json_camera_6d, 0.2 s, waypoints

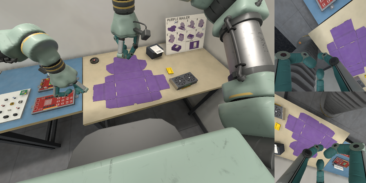R -37 -144 414, 0 57 82, -98 18 -12, 10, tips 0 2 146, 16 9 110, -16 9 110. L -278 4 477, 0 57 82, -22 -80 55, 9, tips 0 0 147, 16 -10 108, -16 -9 108. Base. Head -13 55. Camera 632, 0 -57 -82
{"right": {"position": [-0.037, -0.144, 0.414], "rotation": [0.217, 0.803, -0.555, -0.976, 0.178, -0.124], "gripper": 0.010, "thumb": [0.000, 0.002, 0.146], "index": [0.016, 0.009, 0.110], "middle": [-0.016, 0.009, 0.110]}, "left": {"position": [-0.278, 0.004, 0.477], "rotation": [-0.976, 0.180, -0.126, -0.220, -0.804, 0.552], "gripper": 0.009, "thumb": [0.000, 0.000, 0.147], "index": [0.016, -0.010, 0.108], "middle": [-0.016, -0.009, 0.108]}, "base": [0.000, 0.000, 0.000], "head": [-0.221, 0.964]}

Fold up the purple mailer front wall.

{"right": {"position": [-0.028, -0.145, 0.433], "rotation": [0.289, 0.796, -0.531, -0.957, 0.240, -0.160], "gripper": 0.010, "thumb": [0.000, 0.000, 0.147], "index": [0.017, 0.009, 0.109], "middle": [-0.017, 0.010, 0.109]}, "left": {"position": [-0.278, -0.002, 0.492], "rotation": [-0.976, 0.180, -0.126, -0.219, -0.814, 0.538], "gripper": 0.010, "thumb": [0.000, 0.000, 0.147], "index": [0.016, -0.010, 0.108], "middle": [-0.016, -0.009, 0.108]}, "base": [0.000, 0.000, 0.000], "head": [-0.219, 0.963]}
